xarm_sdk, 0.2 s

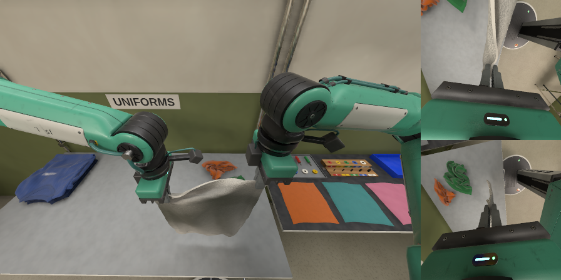R 338 -120 1336, -1 1 -100, -100 0 1, 4. L 334 121 1272, 0 1 -100, -100 0 0, 5. Base. Head 0 40. Camera 141 0 1637, 76 0 -64, 0 -100 0
right.set_servo_cartesian([337.6, -120.0, 1336.3, 179.6, 0.4, -89.7])
right.set_gripper_position(35)
left.set_servo_cartesian([333.9, 121.3, 1272.4, 179.8, 0.4, -89.8])
left.set_gripper_position(39)
base.move(0.0, 0.0, 0.0)
head.move(0.0, 39.9)

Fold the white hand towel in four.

right.set_servo_cartesian([337.3, -121.8, 1336.4, 179.6, 0.4, -89.8])
right.set_gripper_position(0)
left.set_servo_cartesian([333.7, 119.7, 1272.8, 179.8, 0.4, -89.9])
left.set_gripper_position(0)
base.move(0.0, 5.5, 0.0)
